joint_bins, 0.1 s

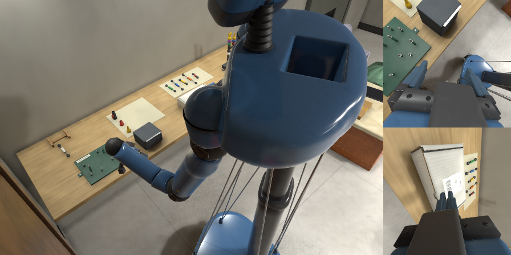R joints 54 -4 103 23 -60 -123, 416 -552 986, 64 -30 -71, 64 -30 70, 7. L joints -8 15 92 31 -98 -69, 533 38 1022, 5 -52 -85, -99 -10 0, 94. Torso joints 830. Base. Camera -107 698 2049, 32 -64 -70, -91 -41 -4

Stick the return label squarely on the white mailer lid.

123 139 124 115 105 138 0 128 128 128 128 128 128 255 128 128 128 128
